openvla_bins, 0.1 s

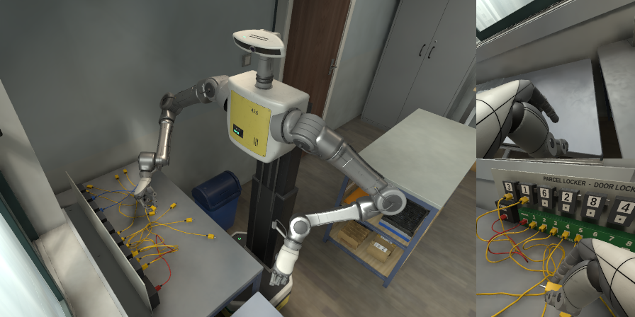R -413 236 1413, 41 84 35, -62 54 -58, 4, tips 16 37 134, 17 64 135, 7 49 68, -11 47 60. L 135 451 1114, -21 74 64, 30 -57 76, 18, tips 15 -27 135, 16 -75 136, 7 -47 80, -11 -43 72. Base. Camera 1146, 4 -79 -61

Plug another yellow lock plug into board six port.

124 128 126 128 141 135 0 128 128 128 128 128 128 128 128 128 128 128 128 128 128 128 128 128 128 44 128 128 128 128 128 128 128 128 128 128 128 128 128 128 128
